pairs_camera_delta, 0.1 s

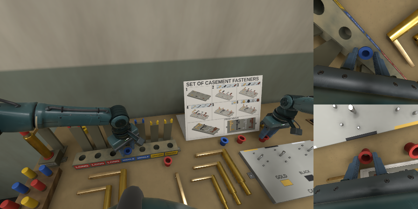R 542 154 644, 1 77 63, -99 11 -12, 34. L -128 199 566, 0 76 65, -73 44 -52, 39. Base. Camera 571, 0 -77 -64

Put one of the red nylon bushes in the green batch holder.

R: position x=+0 y=-10 z=-8 rotation rx=+0.0 ry=+0.1 rz=+0.0 grip=-33 | L: position x=+0 y=-2 z=-1 rotation rx=+0.0 ry=+0.3 rz=-0.4 grip=-6 | base forward=+0 left=+0 turn_left=+0.0
